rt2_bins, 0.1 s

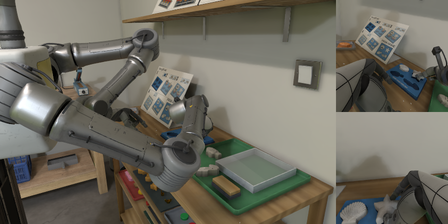R 676 124 48, 10 63 -77, 99 -16 0, 18, tips 15 28 134, 16 75 135, 7 49 68, -11 47 60. L 418 97 116, 68 -31 -67, -42 -91 0, 42, tips 12 -10 134, 16 -91 136, 7 -47 80, -11 -43 71. Base. Camera 252 -810 480, 28 91 -31, 95 -30 -4

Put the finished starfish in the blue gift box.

0 128 128 127 129 127 127 248 128 128 128 128 128 128 128 128 128 128 128 128 128 128 128 128 128 128 151 128 128 128 128 128 128 128 128 128 128 128 128 128 128 128
